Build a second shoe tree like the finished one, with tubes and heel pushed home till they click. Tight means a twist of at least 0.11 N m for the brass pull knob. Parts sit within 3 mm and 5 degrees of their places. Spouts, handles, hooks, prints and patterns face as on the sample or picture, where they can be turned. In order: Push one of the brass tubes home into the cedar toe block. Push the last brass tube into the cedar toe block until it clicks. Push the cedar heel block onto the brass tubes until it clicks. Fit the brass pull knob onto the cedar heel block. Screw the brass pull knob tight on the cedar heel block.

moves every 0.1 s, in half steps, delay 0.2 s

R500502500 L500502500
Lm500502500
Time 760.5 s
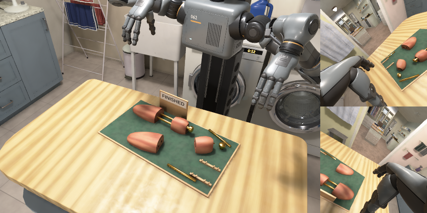C539 R483591470500600500436500423096t517487622i529606624m506607625r482607621e450575557 L584612406499600500563500577096t517513622i529394623m506393625r482393621e657624463

Lm500519499r501511501
Lm500544486r504542495
Li500501500m500556464r505563468
Lm500544457r504553450
Lm500520467r501527455
hold
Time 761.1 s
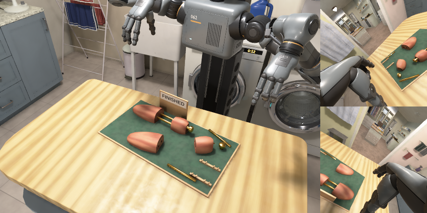C539 R483591470500600500436500423096t517487622i529606624m506607625r482607621e450575557 L584612406499600500563500577081t517513622i529394624m506436611r486434615e657624463

Lm500502493
Li500501501m500501496r500499495
R499512493t500501500i500499500r500496500 L505502496t500494502i499511502m500500497
R502524480500498500500t500507502i500496501m500498500 L511502491t500489502i498517500
R502542462500494500500t500502501i500498501m500497500r500498500 L520506484t500488502i499514499
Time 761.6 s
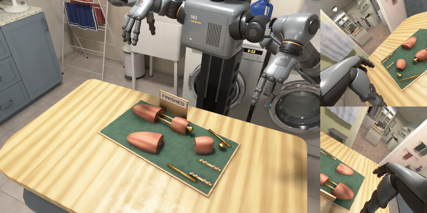C539 R483591470500600500436500423096t517487622i529606624m506607625r482607621e450575557 L584612406499600500563500577071t517513622i529395624m506457576r487460569e657624463

R503560443500492500500t500502501i500498501m500496500r500499500 L527512476500498500500t500489500i499510493
R504574435500492500500 L519526476500496500500t500490494i500510486
R504578432500492500500m500499500 L506546485500492500500t500491491i499511486
R503578431497490500500 L493558498500490500500t500489485i499510490
R503578431497490500500 L481560508500492500500t500489488i499510497
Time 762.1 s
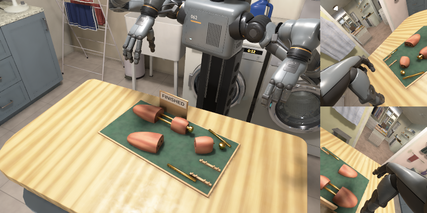C539 R484606456500600501441500419096t517491623i529603625m506603625r482603621e451581550 L589616401499600500562500579041t517495622i527419615m506456575r487460567e657626464

R503578431498492501500 L475558513500492500500t500489492i499511499
R504578429498492501500 L472558513500490500500t500490497i500505500
R504578429497492500500 L473560512500490500500t500490499i500505500
R503578431497490500500 L473560512500490500500t500498500i500501500
R503578431497490500500 L472558513498490501500t500498499i499506498m500500498r500500498
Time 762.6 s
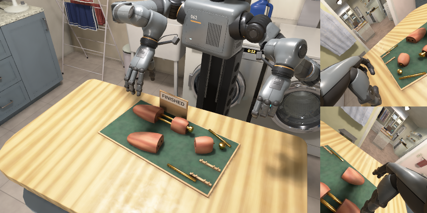C539 R485627437499600501448500415095t517491623i529602625m506603625r482603621e456590538 L583632403499600500554500584018t517479608i526433609m506456575r487460567e658632470

R501578429497492500500 L473558514498490501500t500501500i500502500m500500499r500500499
R503576431498492501500 L473558514500492500500t500497500m500501500r500501500
R504572435498492501500 L473560512500492500500t500496500m500500501r500500501
R503558446497494500500 L473560512501490502500t500498499i500502499
R501542463497496500500 L473560514501490502500t501493498i500507497m500500498r500499498
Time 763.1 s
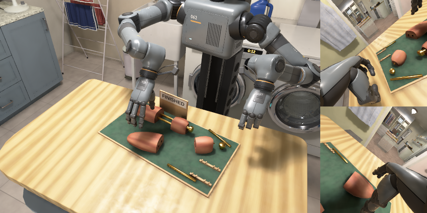C539 R486646420499600501455500411095t517491623i529602625m506603625r482603621e465599526 L576647406500600500547500588013t517476608i525436609m506456574r487460566e658635473

R499524480 L471556516500490500500t500499500i500501500m500499500r500499500
L470552517500492500500t501495499i500503499m500500498r500500499
R499502498 L464542522498494501500t499501501i500495502m500500501r500501501
L458528531
L461516532500498500500
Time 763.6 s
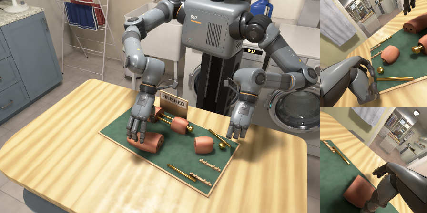C539 R487656411499600500458499409095t517491623i529602625m506603625r482603621e472603519 L567664410499600500538500593006t518470607i525440608m506456574r487459566e655640474

L467510527e484506487
L477512519e491502492
L490516510
L497512503
L500508500
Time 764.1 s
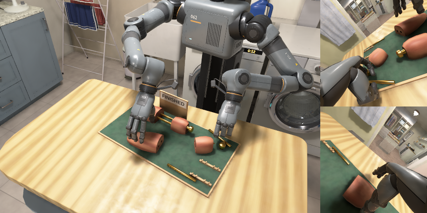C539 R486656411499600500458499409095t517491623i529602625m506603625r482603621e472603520 L559668417499600500537500593009t517471607i526436609m506456575r487460566e651643472

hold
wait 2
L500504500
L499508498500498500500
L499512498
L499512498
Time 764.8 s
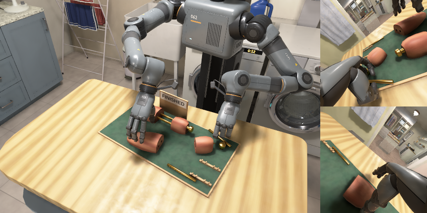C539 R486656411499600500458499409095t517491623i529602625m506603625r482603621e472603520 L559669417499600500537500593009t517471607i526436609m506456575r487460566e651643472

L500512500
L501514502
L501514502
L500512500
L500512500
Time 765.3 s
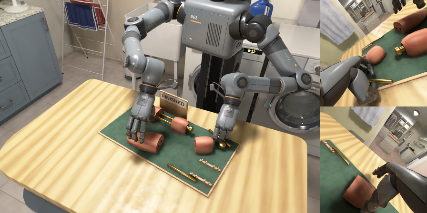C539 R486656411499600500458499409095t517491623i529602625m506603625r482603621e472603520 L558672417499600500536500593009t517471607i526436609m506456575r487460566e650644473

L500512500
L500508500
L500506500
L500502500
hold
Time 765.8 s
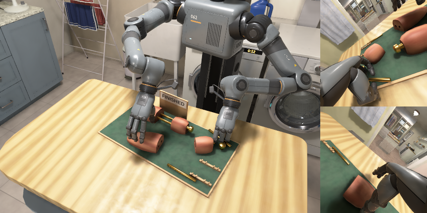C539 R486656411499600500458499409095t517491623i529602625m506603625r482603621e472603520 L558674417499600500536500593009t517471607i526436609m506456575r487460566e651645474

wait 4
Lt500495500i499504500
Li499505500
hold
L500504500i499505500
Lt500499500i499505500
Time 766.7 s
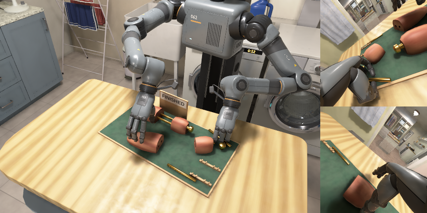C539 R486656411499600500458499409095t517491623i529602625m506603625r482603621e472603520 L558674417499600500536500593004t517468607i525438609m506456575r487460566e651645474

Lt500499500i499505500
Lt500502500i500501500
Lt501497499i500503498m500500499r500500499
Lt502492496i500507495m500500497r500500497
Lt502487494i499511493
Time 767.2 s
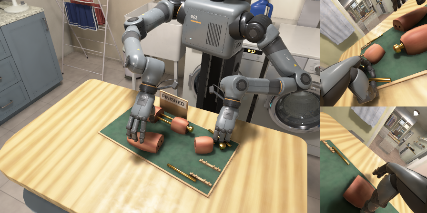C539 R486656411499600500458499409095t517491623i529602625m506603625r482603621e472603520 L558674417499600500536500593000t517467607i525444609m506456575r487460566e650645474

Lm500500497r500500497
Lt502488495i499512493m500500497r500500497
Lm500500497r500500497
Lm500500497r500500497
Lm500500497r500500497
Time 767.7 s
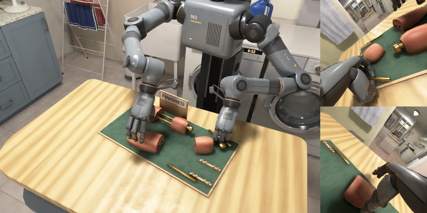C539 R486656411499600500458499409095t517491623i529602625m506603625r482603621e472603520 L558674417499600500536500593000t517463606i525445608m506456570r487460562e651645474

hold
Lm500500497r500499498
hold
hold
L501504502m500499498r500499499
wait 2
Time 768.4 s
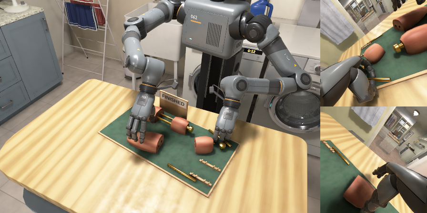C539 R487656411499600500458499409095t517491623i529602625m506603625r482603621e472603520 L558674417499600500536500593000t516463606i525445608m506456565r487459558e651645474

R500518500 Lr500499499
R501536502500498500500
R500550503
R500556500t500504500i500498500m500497500r500498500
R500552500t500506500i500496500m500495500r500495500
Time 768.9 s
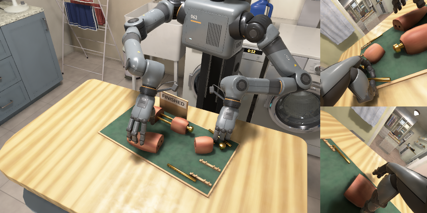C539 R487659411499600500459499409095t517491623i529602625m506603625r482603621e472605520 L559674417499600500536500593000t516463606i525445608m506455564r486458557e651645474

R500538500t500506500i500496500m500495500
R500520500t500505500i500496500m500495500r500495500
R500506500t500506500i500496500m500495500r500495500
Rt500506500i500496500m500495500r500495500
R500502500t500501500i500501500m500495500r500495500 L500502500
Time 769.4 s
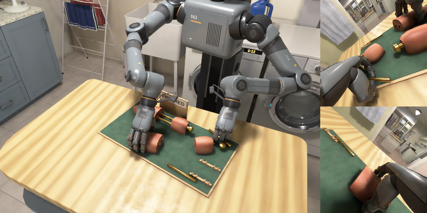C539 R486670411499600500459499409083t517498623i528597625m506598625r483598621e474609519 L559674417499600500536500593000t516463606i525445608m506455564r486458556e651645474

Rt500506501i500498500m500499500r500496500 L500490500
Rt500516501i500493501m500497500 L500472500
Rt501526500i499488501m500495500 L496450498500500497500
R501500502t501527499i499487501m500493500r500496500 L486438496503498495500
R505492509495504504500i499486501m500492500 L461446488510492487500
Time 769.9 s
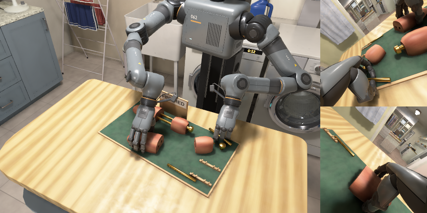C539 R487670411499600500459499409078t517501624i528596625m506595624r483592621e474609519 L559671417499600500536500593000t516463606i525445608m506455564r486458556e650644473

R509482521489508506500 L436460482516488479500
R515468534484512508500 L423468478521486475500
R521458545478516511500 L421472479524486475500e376462418
R529452551476516515500e467480529 L422472481522486477500e387440425
R530452553476518517500 L428472481521486478500e394432440
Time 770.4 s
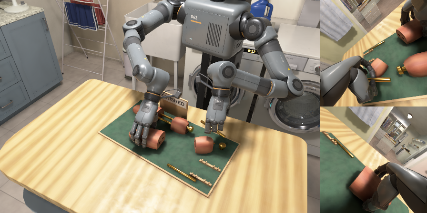C539 R488666415494600492454490412076t517503624i528595625m506595624r483592621e469607523 L547658414513598513527484595000t516463606i525445608m506455564r486458556e629642454

R529452548476518517500 L434476489517490483500e412432456
R525456544479516515500e494470502 L442484498514492489500e435436468
R521468535485512513500e501466494 L456492510508494494500e458452480
R513478523490508510500e504470492 L470496514t503490496i499513492e480466488
R507490512497504505500e505476493 L483500511e496478493
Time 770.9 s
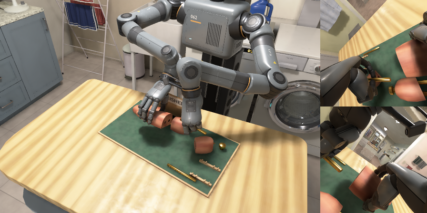C539 R495652427478593470444463426076t517503624i528595625m506595624r483592621e463601529 L528652411529589534512461592000t516463606i525445608m506455564r486458556e602624439

Re505482493 Le502488496
hold
hold
hold
hold
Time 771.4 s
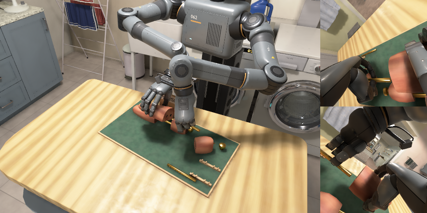C539 R497649430472590467443457430076t517503624i528595625m506595624r483592621e463595527 L524651414529589535510461591000t516464607i525446609m506455564r486458556e600619437

hold
hold
R501502502
hold
hold
R500502500
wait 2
L497502503500498500500e497490497
L494500505499496498500e496484495
L494498505499496498500e493484495
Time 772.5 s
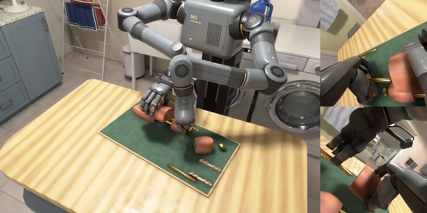C539 R497649430472590467444457430076t517503624i528595625m506595624r483592621e463595527 L524651413529589535510461591000t516464607i525446609m506455564r486458556e600619437

L494500505499496498500e495486497
L494502508e495486497
Rt503525499 L494500508e497488497
L494500508e496484495
L491502508e495484497
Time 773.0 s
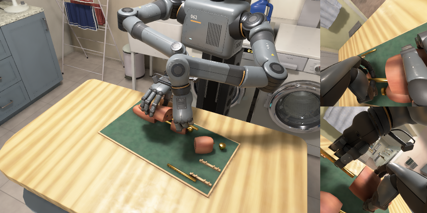C539 R497649430472590467444457430076t517503624i528595625m506595624r483592621e463595527 L522651415529589535507461592000t516464607i525446609m506455564r486458556e599615436

L491500508e495484497
L494502508e495486497
L492502506e496490498
L492502506e493488498
Rt501525499r500496500 L492502509e493488498
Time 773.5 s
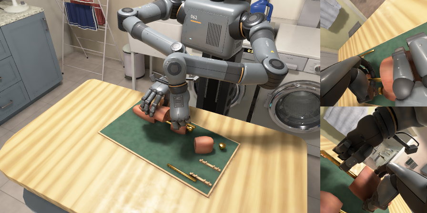C539 R497649430472590467444457429076t518502624i528595625m506595625r483591621e463595527 L520650417529589535507462592000t516464607i525446609m506455564r486458556e598611435

L492500509e495482497
L492502509e493486498
R500500500500502500500 L492502506e496486498
L495502504
R500502500 L500502500t504489495i499513490
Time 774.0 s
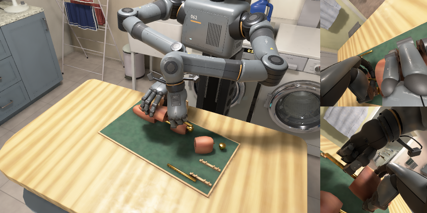C539 R497649430472590467444457429076t518502624i528595625m506595625r483591621e463595527 L517650419529589535507462592000t516464607i525446609m506455564r486458556e596608435

hold
hold
hold
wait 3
R503500500t503537496i499479501m500488500r500494500 L498500501500498500500t505483492i499518486
R504500499t503543493i498475500m500487499r500493500e502484493 L497500503t506480489i499520483e499488498
